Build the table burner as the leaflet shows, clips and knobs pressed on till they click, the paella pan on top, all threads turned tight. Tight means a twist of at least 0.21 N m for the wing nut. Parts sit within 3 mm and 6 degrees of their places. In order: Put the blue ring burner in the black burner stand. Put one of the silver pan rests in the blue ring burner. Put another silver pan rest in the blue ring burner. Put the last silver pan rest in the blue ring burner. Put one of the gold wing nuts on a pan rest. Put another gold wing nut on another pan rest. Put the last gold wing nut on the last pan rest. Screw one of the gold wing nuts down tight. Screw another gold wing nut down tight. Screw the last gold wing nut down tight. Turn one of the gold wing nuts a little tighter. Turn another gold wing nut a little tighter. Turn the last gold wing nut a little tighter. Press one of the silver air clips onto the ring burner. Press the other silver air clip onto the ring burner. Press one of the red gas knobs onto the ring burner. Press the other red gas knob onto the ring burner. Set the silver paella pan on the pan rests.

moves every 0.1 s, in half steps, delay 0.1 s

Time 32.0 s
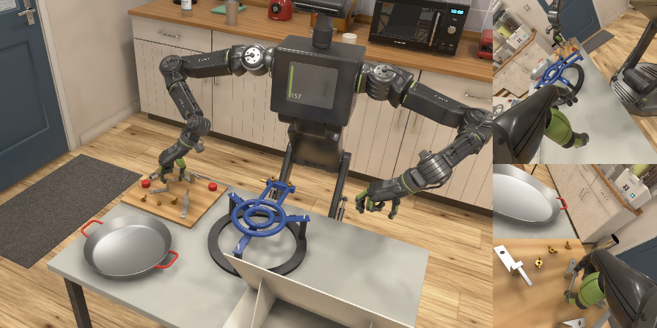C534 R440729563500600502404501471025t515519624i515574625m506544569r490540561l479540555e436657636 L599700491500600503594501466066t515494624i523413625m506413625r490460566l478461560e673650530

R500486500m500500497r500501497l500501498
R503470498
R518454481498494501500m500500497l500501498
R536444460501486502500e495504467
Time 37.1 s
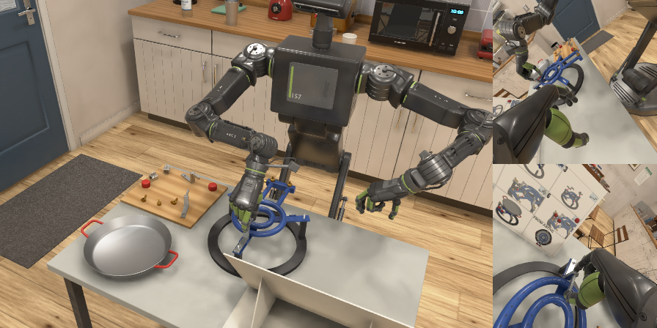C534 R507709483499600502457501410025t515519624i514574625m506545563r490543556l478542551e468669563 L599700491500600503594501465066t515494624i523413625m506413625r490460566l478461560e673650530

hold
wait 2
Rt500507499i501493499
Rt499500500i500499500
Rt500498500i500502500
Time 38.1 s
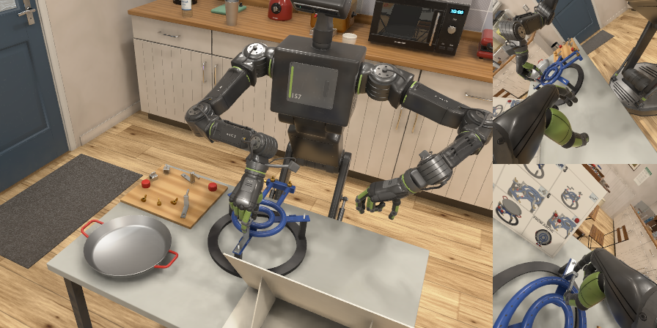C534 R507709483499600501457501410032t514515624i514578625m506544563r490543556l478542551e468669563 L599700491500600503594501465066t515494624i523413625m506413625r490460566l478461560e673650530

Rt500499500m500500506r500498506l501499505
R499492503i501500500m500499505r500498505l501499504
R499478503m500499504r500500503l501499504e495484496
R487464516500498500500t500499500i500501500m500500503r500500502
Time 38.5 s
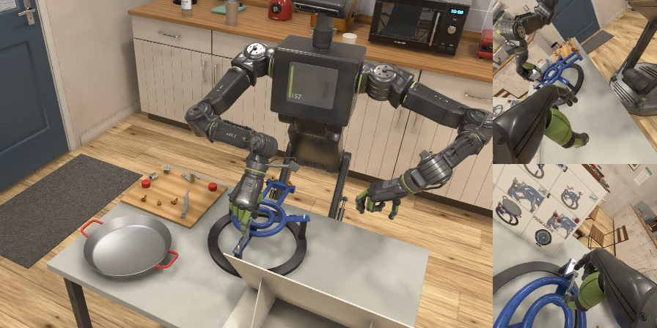C534 R507709483499600502457501410038t515511624i514583625m506544570r490541562l478540556e468669563 L599700491500600503594501465066t515494624i523413625m506413625r490460566l478461560e673650530

R467456541498494501500i500501500r500500502l500500501
R442466569498488501500l500500501
R422490589500484500500
R413510600502484499500e410498614
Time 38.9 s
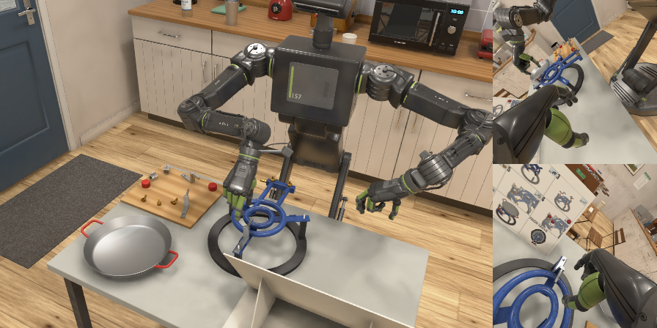C534 R500700491498600501461500408039t515510624i515583625m506544574r490540565l479539559e459665569 L599700491500600503594501465066t515494624i523413625m506413625r490460566l478461560e673650530

R411522606502482499500e417492629
R413530605500482500500e429488640
R414534602500482500500e444480642
R415538601500484500500e457468643
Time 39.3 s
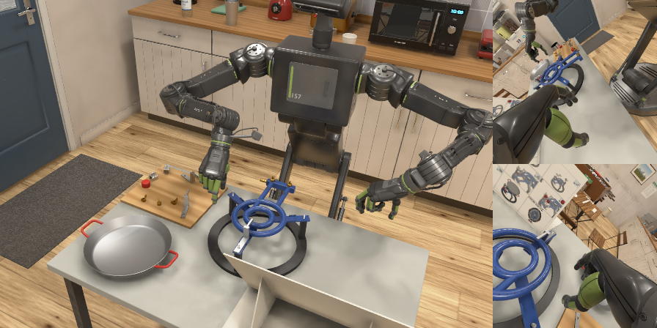C534 R482704512499600500473500404039t515510624i515583625m506544574r490540566l478539560e441664596 L599700491500600503594501465066t515494624i523413625m506413625r490460566l478461560e673650530

R416542598500484500500
R421542592500484500500
R429542582500486500500
R446538564502490499500
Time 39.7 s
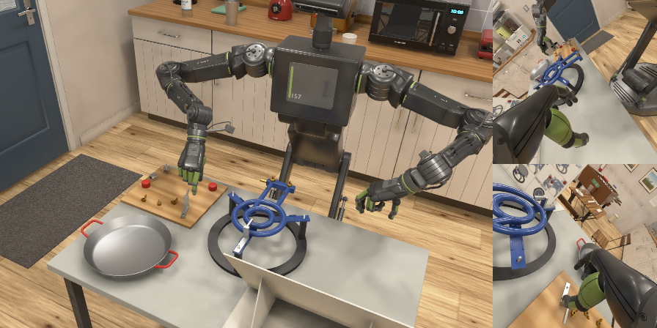C534 R463713533498600500486500401039t515510624i515583625m506544574r490540566l479539560e434656626 L599700491500600503594501465066t515494624i523413625m506413625r490460566l478461560e673650530

R464530540502494499500
R483520521500496500500
hold
hold
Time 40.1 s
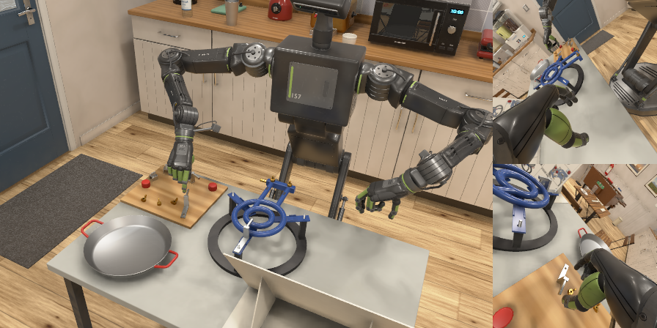C534 R455719543499600500491500400039t515510624i515583625m506544574r490540566l478539560e435650637 L599700491500600503594501465066t515494624i523413625m506413625r490460566l478461560e673650530

hold
R500500500
hold
R501502497
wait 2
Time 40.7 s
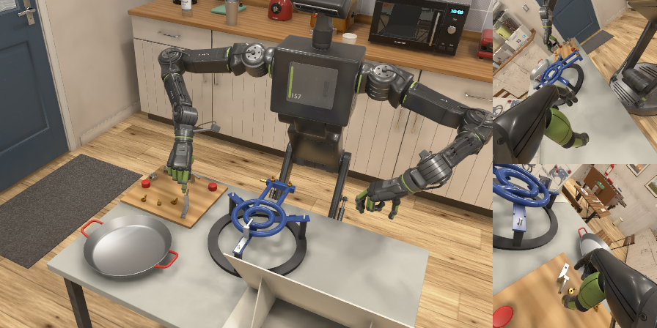C534 R455719543499600500492500400039t515510624i515583625m506544574r490540566l479539560e435650637 L599700491500600503594501465066t515494624i523413625m506413625r490460566l478461560e673650530

hold
R502518503
R501534504
R501540504502498499500
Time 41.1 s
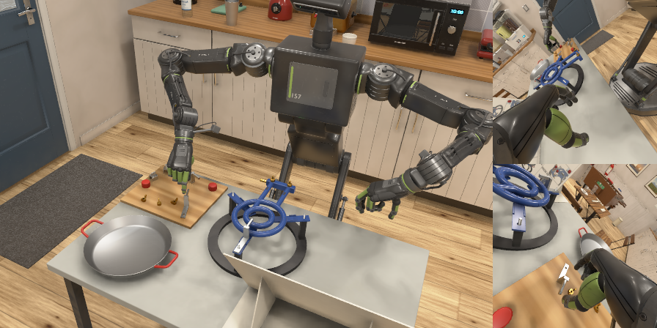C534 R455721543499600500492500400039t515510624i515583625m506544574r490540566l478539560e435651637 L599700491500600503594501465066t515494624i523413625m506413625r490460566l478461560e673650530

R499536503t500501500i500499500
R501528502t500506500i500494500m500500499l500500499
R500520500t500501500i500499500m500499500l501500500
R500510500t500506500i500494500m500500499l500500499
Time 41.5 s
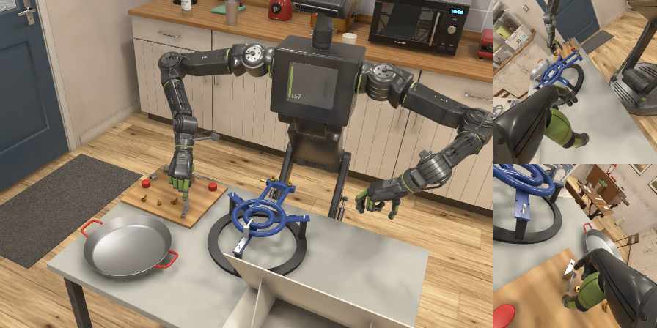C534 R455728544499600501493501400038t515510624i515583625m506544574r490540566l478539560e435654636 L599700491500600503594501465066t515494624i523413625m506413625r490460566l478461560e673650530

Rt500499500i500502500m500500501l501500500
R501500502i500501500
Rt500504500i500495500
Rt500505500i500495500
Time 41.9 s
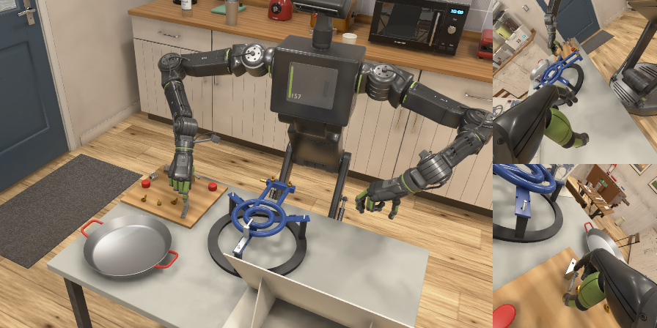C534 R455730544499600501492501400034t515513624i515581625m506544574r490540566l479539559e435654635 L599700491500600503594501465066t515494624i523413625m506413625r490460566l478461560e673650530

Ri500495500
Rt500504500i500495500
Rt500499500i500495500
Rt500502500i500497500
Rt501508499i501492499m500500498r500500498l500500499
Rt501515497i501488497m500500497r500500497l500500497
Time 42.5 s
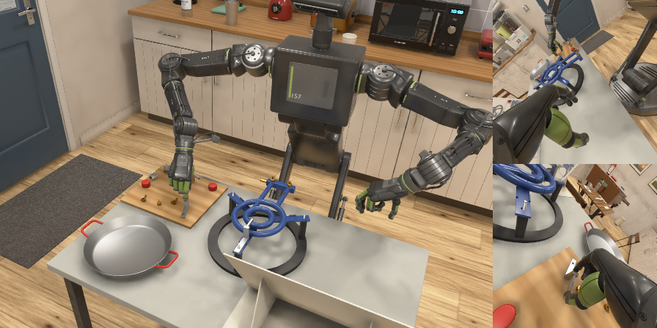C534 R455730544499600501492501400028t515517625i515574626m506544575r490540566l479539559e435654635 L599700491500600503594501465066t515494624i523413625m506413625r490460566l478461560e673650530

Rt501515497i501487497m500500497
Rt501517497i502485497m500500497r500500497
Rt501516497m500500497r500500497l501501498
Rm500500497l501501498
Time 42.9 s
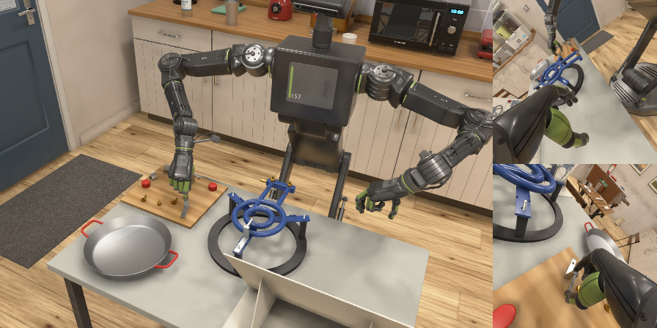C534 R455730544499600501492501400025t515519624i515574625m506544571r490540562l479539556e435654635 L599700491500600503594501465066t515494624i523413625m506413625r490460566l478461560e673650530

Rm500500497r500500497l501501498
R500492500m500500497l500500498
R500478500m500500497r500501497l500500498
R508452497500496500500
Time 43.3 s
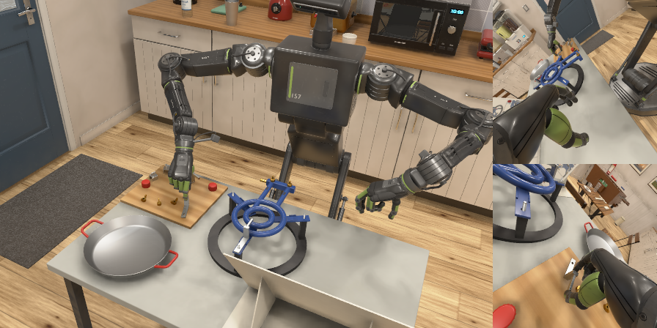C534 R455729544499600501492501400025t515519624i516574626m506544567r490540559l479540554e435654636 L599700491500600503594501465066t515494624i523413625m506413625r490460566l478461560e673650530

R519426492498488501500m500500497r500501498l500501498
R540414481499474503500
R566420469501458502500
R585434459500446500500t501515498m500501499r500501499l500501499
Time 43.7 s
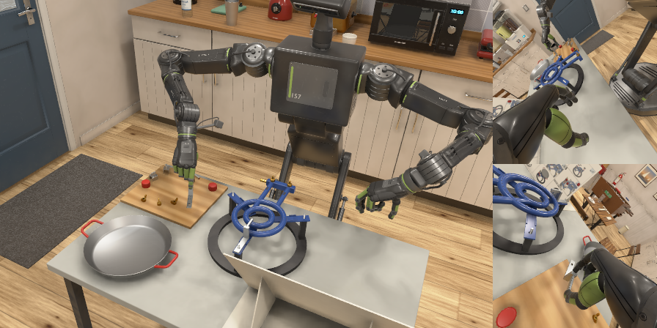C534 R461713540498600501506501400025t515519624i516574626m506544564r490541557l478541552e435651636 L599700491500600503594501465066t515494624i523413625m506413625r490460566l478461560e673650530

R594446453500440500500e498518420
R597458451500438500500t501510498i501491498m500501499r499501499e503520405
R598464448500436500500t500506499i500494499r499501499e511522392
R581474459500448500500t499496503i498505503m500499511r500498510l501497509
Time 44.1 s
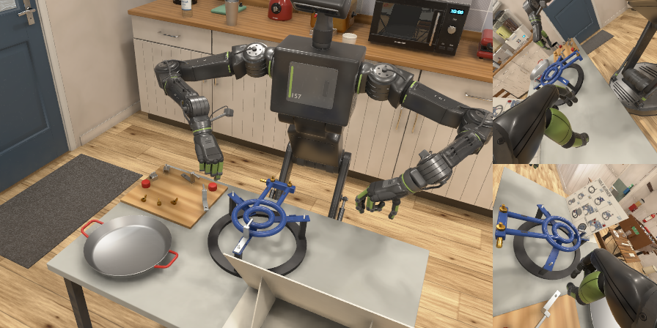C534 R481702530498600500549501413001t516535622i517557622m506545563r490542556l478542551e434655620 L599700491500600503594501465066t515494624i523413625m506413625r490460566l478461560e673650530

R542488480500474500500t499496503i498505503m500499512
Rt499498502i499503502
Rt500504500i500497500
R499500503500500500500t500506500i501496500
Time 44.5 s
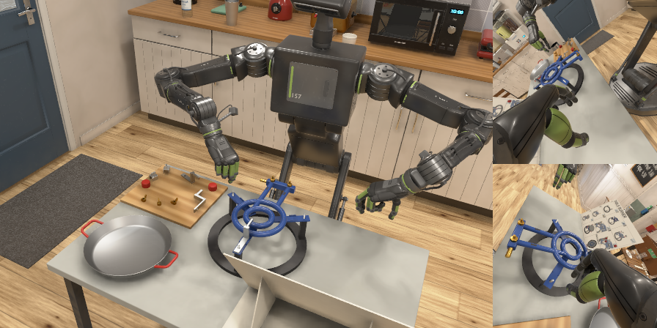C534 R490700525498600500564501423005t515533624i516561625m506544574r490540566l479539560e436657607 L599700491500600503594501465066t515494624i523413625m506413625r490460566l478461560e673650530

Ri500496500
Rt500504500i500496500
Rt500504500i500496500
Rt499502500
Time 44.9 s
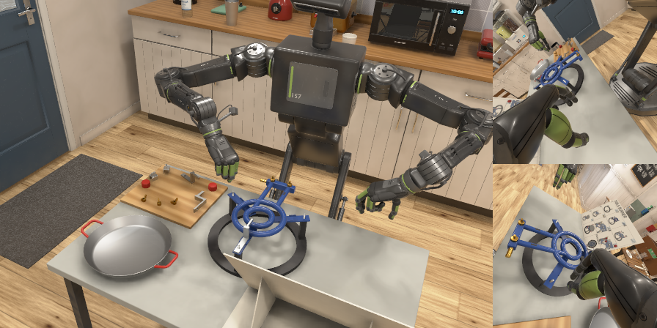C534 R490700525498600500564501423000t515538624i516556625m506544574r490540566l479539560e436657607 L599700491500600503594501465066t515494624i523413625m506413625r490460566l478461560e673650530

R495502508t500484500i499515500
R489506519t500472500i499527500
R473514539500498500500t500473500i499527500
R456522565
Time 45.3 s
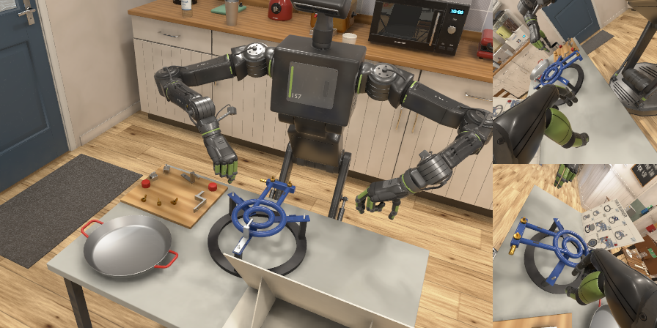C534 R488700527498600500564502423013t515527625i515567626m506544575r490540566l479539560e436657609 L599700491500600503594501465066t515494624i523413625m506413625r490460566l478461560e673650530

R442530583499496498500
R434536596
R428542602502496499500t500499500
R429544604502496499500
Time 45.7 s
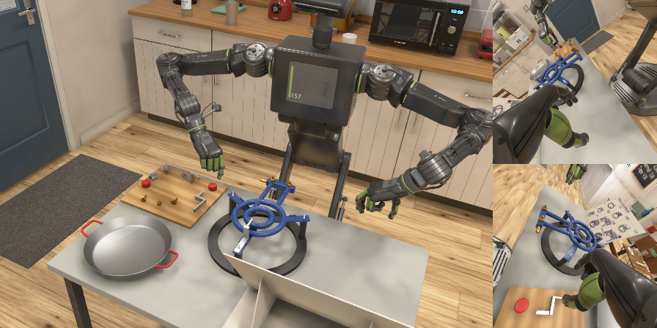C534 R475707546499600500566501425038t515511625i515583625m506544575r490540566l479539560e434651630 L599700491500600503594501465066t515494624i523413625m506413625r490460566l478461560e673650530

R434544593500496500500
R442542583500496500500
R457536562
R472528537
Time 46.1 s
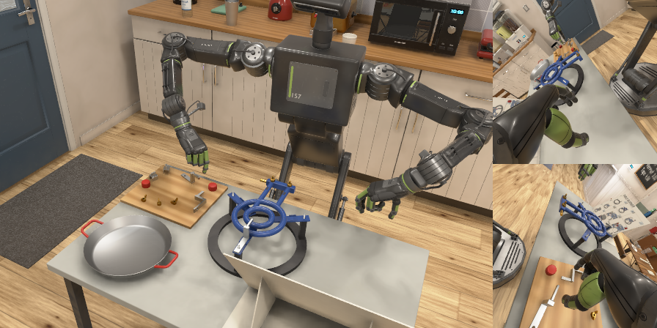C534 R461716566499600500568500426038t515510625i515583625m506544575r490540566l479539560e437639649 L599700491500600503594501465066t515494624i523413625m506413625r490460566l478461560e673650530

R488518518
R497510507
R498502501
R500500500
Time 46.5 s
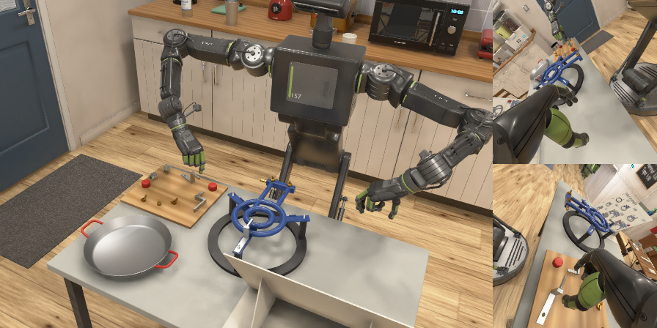C534 R459720570500600500568501427038t515510625i515583625m506544575r490540566l479539560e438637651 L599700491500600503594501465066t515494624i523413625m506413625r490460566l478461560e673650530

hold
R501510502
R502528503
R504538502502500499500
R504536502t500501500i500499500
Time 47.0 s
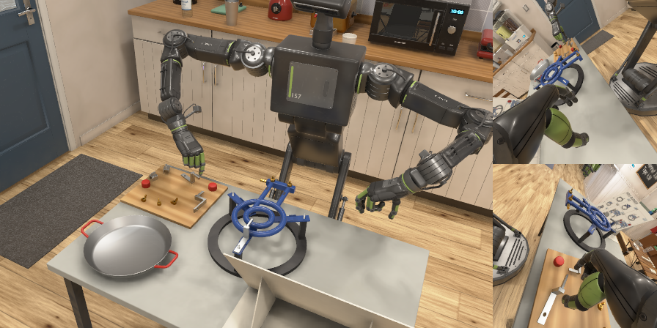C534 R459722570499600500568501427038t515510625i515583625m506544575r490540566l479539560e438638651 L599700491500600503594501465066t515494624i523413625m506413625r490460566l478461560e673650530

R501528502t500503500i500497500m500500499
R500520500t501508499i501492499m500500498r500500498l500500498
R500514500t500503500i500497500m500500499r500500499l500500499
Rt500499500i500501500m500500501r500500501l500500501
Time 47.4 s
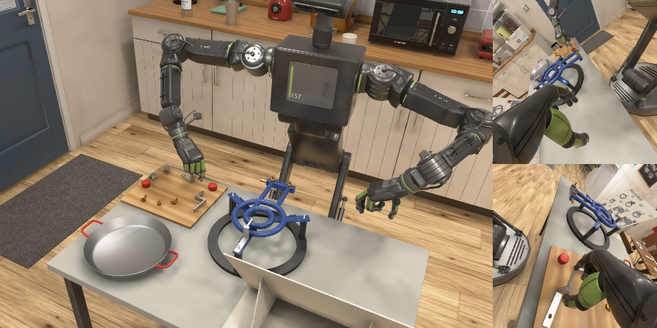C534 R459728570500600501568501427034t515513624i515580625m506544574r490540566l479539559e437641648 L599700491500600503594501465066t515494624i523413625m506413625r490460566l478461560e673650530

Rr500500501l500500501
Rt499500500i500499500
Rt500505500i500495500
hold
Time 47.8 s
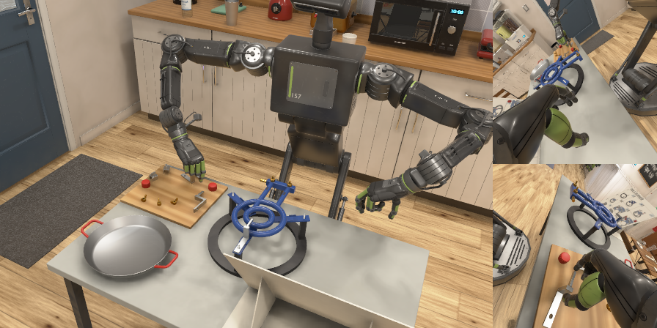C534 R459729570500600501568501427034t515513624i515580625m506544575r490540566l479539560e437641648 L599700491500600503594501465066t515494624i523413625m506413625r490460566l478461560e673650530

Rt501505500i500495500
Rt500504500i500495500
Rt500499500i500498500
Rt500505499i500495499m500500499
Rt501511498i501490498m500500497r500500497l500500497
Rt501516497i501487497l501500497
R501500502m500500497r500500497
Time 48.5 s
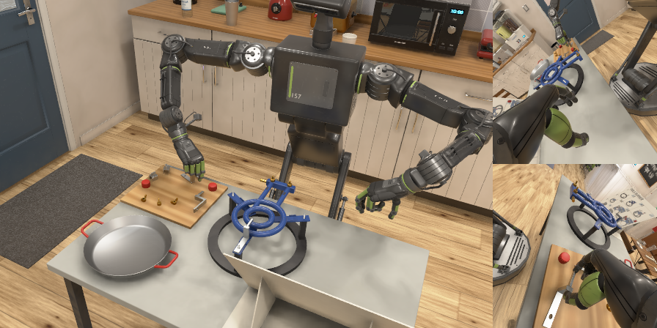C534 R459729570500600501568501427027t515517624i515574625m506544574r490540566l479539560e437641648 L599700491500600503594501465066t515494624i523413625m506413625r490460566l478461560e673650530

Rt501515497i502486497m500500497r500500497l501501497
Rm500500497r500500497
Rm500500497
Rm500500497r500500497l500500498
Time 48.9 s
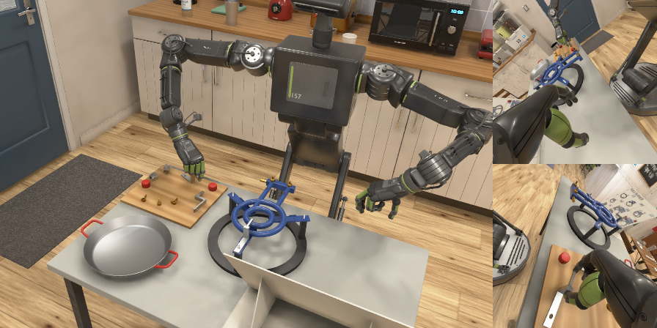C534 R459729570500600501568501427025t515519624i515574625m506544569r490540561l479540555e437641648 L599700491500600503594501465066t515494624i523413625m506413625r490460566l478461560e673650530

R500492500
R500480500m500500497r500501497l500500498
R509460492501500502500
R524442477m500500497l500501498
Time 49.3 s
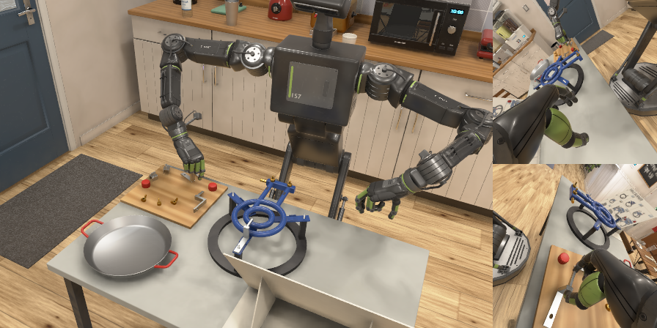C534 R459728570500600501568501427025t515519624i516574625m506544567r490540559l479540553e437640649 L599700491500600503594501465066t515494624i523413625m506413625r490460566l478461560e673650530

R539436458500502500500m500501498r499501499
R552442440
R561448429500504500500
R563452425m500500499r500501499l500501500
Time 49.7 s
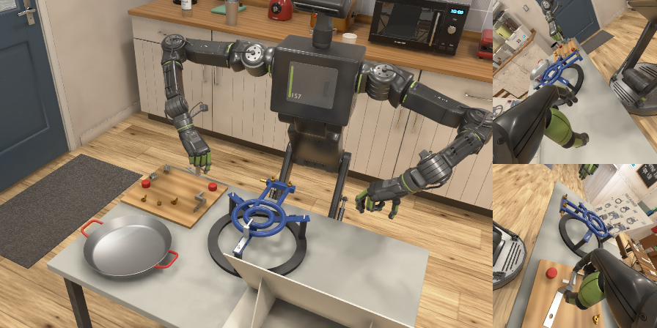C534 R467715561499600501567501426025t515519624i516574625m506545563r490541557l478541551e436642646 L599700491500600503594501465066t515494624i523413625m506413625r490460566l478461560e673650530

R565456424500504500500e488542419
R565458424500506500500
R565460424500506500500
R567466423500506500500
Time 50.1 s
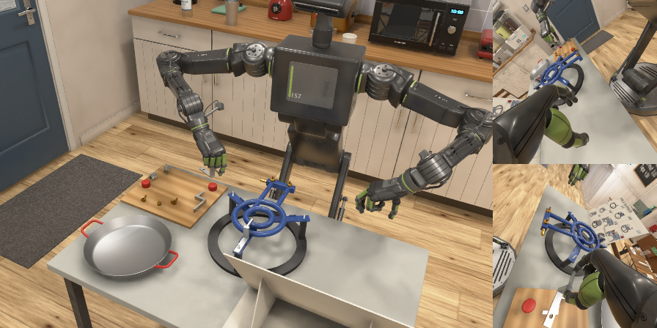C534 R481705545499600501565502424025t515519624i516574625m506545563r490542556l478542551e434651629 L599700491500600503594501465066t515494624i523413625m506413625r490460566l478461560e673650530

R568468422500504500500
R568472422500504500500
R565484424500504500500
R559498430500504500500
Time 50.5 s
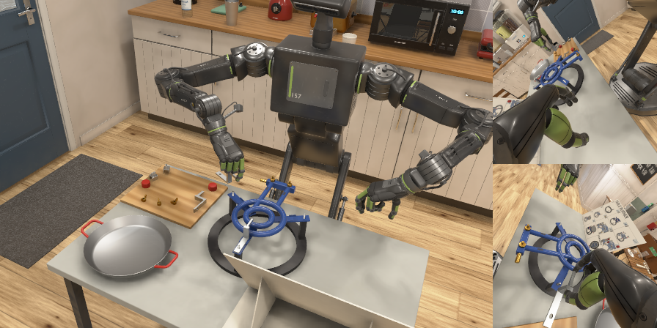C534 R493699529499600502563502422025t515519624i516574625m506545562r490542556l478542551e437658605 L599700491500600503594501465066t515494624i523413625m506413625r490460566l478461560e673650530

R542512451497504499500e526508438
R521522477497502499500e512508475
R505520497
hold
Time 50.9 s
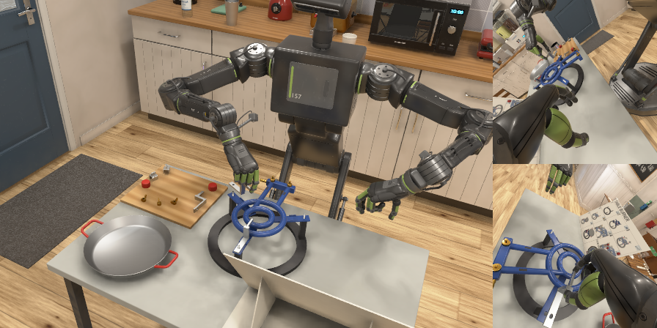C534 R504700516499600502560502420025t515519624i516574625m506545562r490542556l478542551e442661592 L599700491500600503594501465066t515494624i523413625m506413625r490460566l478461560e673650530

hold
hold
hold
hold
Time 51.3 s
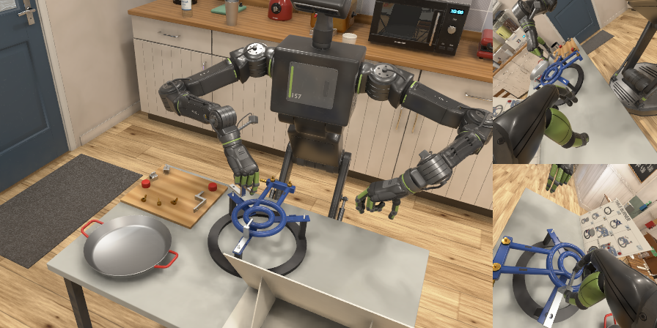C534 R505702516499600502560502420025t515519624i516574625m506545562r490542556l478542551e442662592 L599700491500600503594501465066t515494624i523413625m506413625r490460566l478461560e673650530

R499500503
hold
R499500503
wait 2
R498504501500502500500
R497512499500504500500
R496514498498506501500
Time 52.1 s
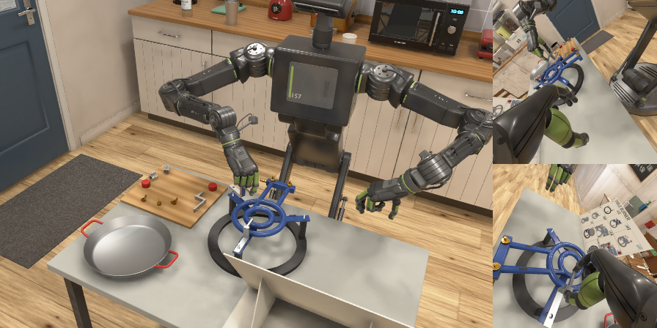C534 R504702516499600502560502420025t515519624i516574625m506545562r490542556l478542551e442662592 L599700491500600503594501465066t515494624i523413625m506413625r490460566l478461560e673650530

R499512498
R500508500
R500506500
hold
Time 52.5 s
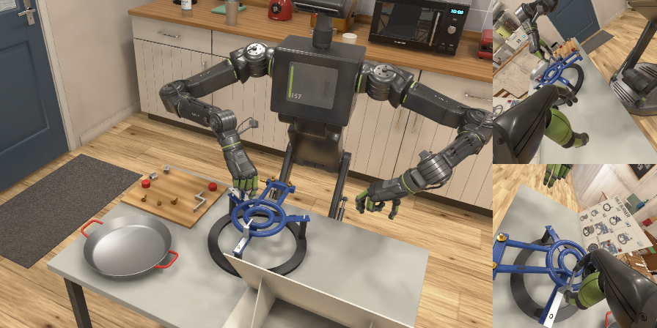C534 R504705515499600501558501418025t515519624i516574625m506545562r490542556l478542551e442663593 L599700491500600503594501465066t515494624i523413625m506413625r490460566l478461560e673650530

hold
hold
R501504502
R501508502
R498510501
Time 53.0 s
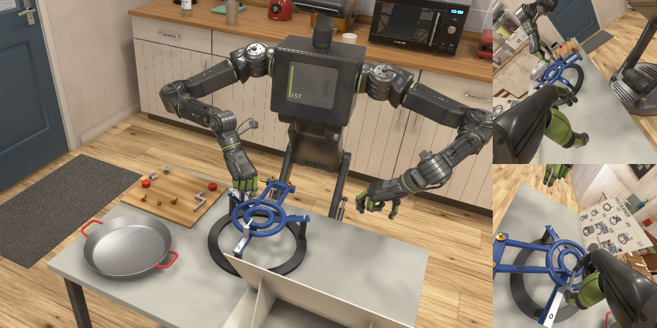C534 R504706515499600501558501418025t515519624i516574625m506545562r490542556l478542551e443664593 L599700491500600503594501465066t515494624i523413625m506413625r490460566l478461560e673650530

R498510501
R499510503
R501508502
hold
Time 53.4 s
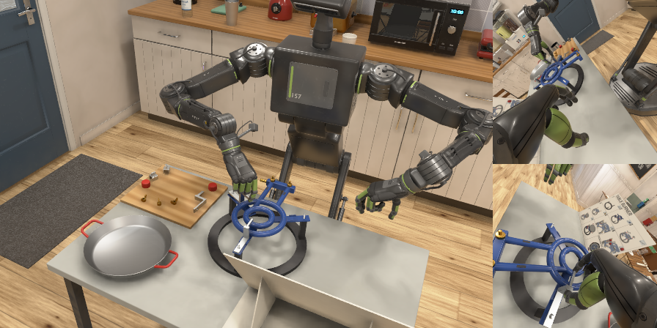C534 R504708515499600501558501418025t515519624i516574625m506545562r490542556l478542551e443665593 L599700491500600503594501465066t515494624i523413625m506413625r490460566l478461560e673650530

hold
hold
R501500502t501507499i500493499
Rt501500500i500499500
Rt500498500i500502500
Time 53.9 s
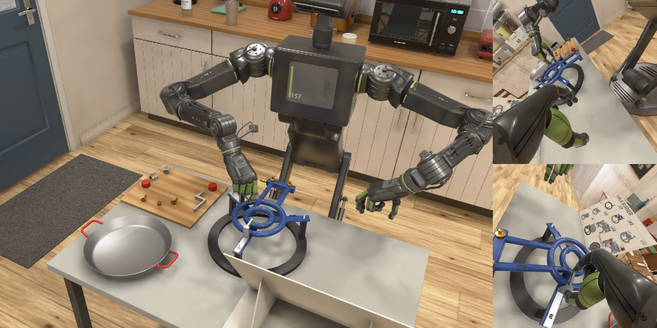C534 R504709515499600501558501418026t515519624i516574625m506545562r490542556l478542551e443665593 L599700491500600503594501465066t515494624i523413625m506413625r490460566l478461560e673650530

R499500503t500496500i501504500
Rt499494500i500507500m500499503r500499502l500499501
Rt500494500i500507500m500499507r500497503l500500503
Rt500496500i499504500m500499509r500499506l500499503
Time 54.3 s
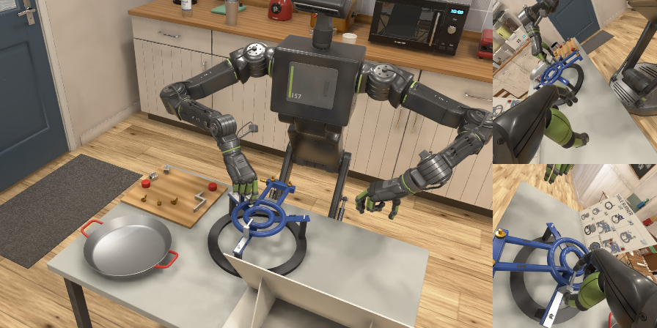C534 R504709515499600501558501418033t515514624i516579625m506544564r490542557l478541552e443665593 L599700491500600503594501465066t515494624i523413625m506413625r490460566l478461560e673650530

Rt500499500m500499507r500499504l501498506
R499492503m500500505r500500503
R499476503r500500502
R493456507503508498500t500499500i500501500r500500502l500500502
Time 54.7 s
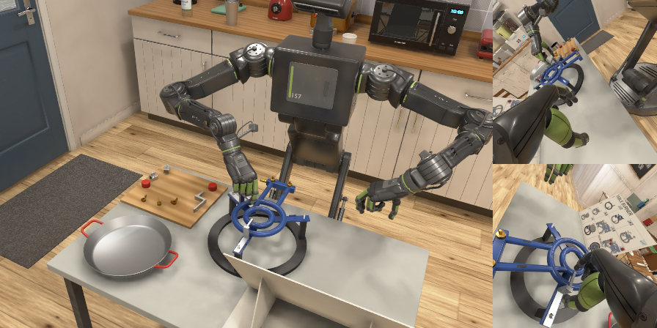C534 R504708515499600501558501418037t515511624i515582625m506543573r490540562l479539558e443665593 L599700491500600503594501465066t515494624i523413625m506413625r490460566l478461560e673650530

R479440519507518493500m500500501r500500502l500500502
R463448534509528485500r500500502
R449476546510538479500r500500502
R441506553510544475500
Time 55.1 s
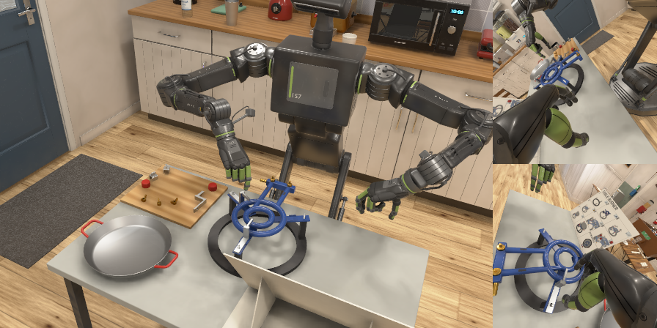C534 R500698519505600505547502412038t515511624i515583625m506543574r490540564l478539559e440660597 L599700491500600503594501465066t515494624i523413625m506413625r490460566l478461560e673650530

R440524554509546473500
R440534554507546471500
R441540553505546471500
R441546555503546472500
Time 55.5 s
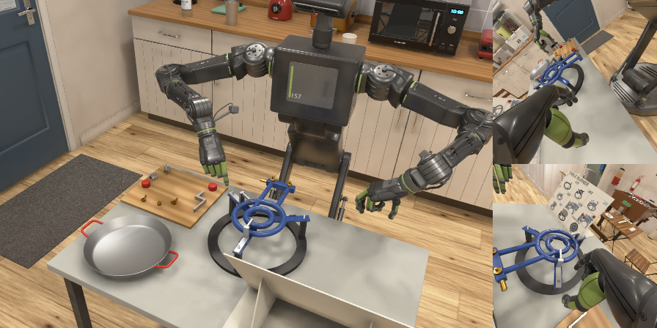C534 R486702532529595505511501401038t515510624i515583625m506543574r490540566l478539560e435658619 L599700491500600503594501465066t515494624i523413625m506413625r490460566l478461560e673650530

R441550555500546471500
R441554555496546472500
R441558555494548473500
R451552546495540477500
